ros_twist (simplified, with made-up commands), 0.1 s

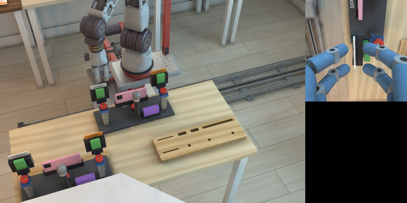R 563 -240 247, 2 0 -100, 100 -2 2, 21, tips 18 -19 146, 18 18 147, -18 18 146, -18 -18 147. Base. Camera 1684 -419 1311, -63 23 -74, 35 94 0

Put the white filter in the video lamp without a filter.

twist: {linear: {x: 0.032, y: 0.128, z: 0.172}, angular: {x: -0.06, y: 0.12, z: 0.00}}
gripper: {position: 0.040}
thumb: {thumb_x: 0.000, thumb_y: -0.040, thumb_z: 0.000}
index: {index_x: 0.000, index_y: 0.034, index_z: 0.000}
middle: {middle_x: 0.000, middle_y: 0.034, middle_z: 0.000}
ring: {ring_x: 0.000, ring_y: -0.037, ring_z: 0.000}
cmd_vel: {linear: {x: 0.000, y: 0.000}, angular: {z: 0.00}}
